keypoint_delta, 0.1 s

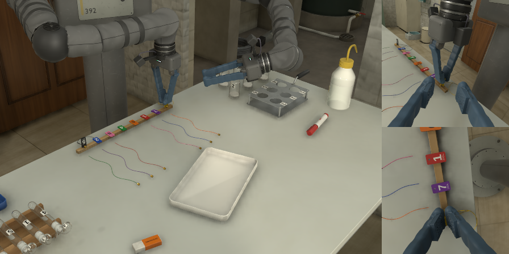R -68 713 1329, 0 100 0, -74 0 67, 0. L 64 637 1336, -96 28 -4, -4 0 100, 35. Camera 753, 1 52 85, 100 -2 0

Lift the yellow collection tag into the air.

R501497500497500504503500497 L500500500
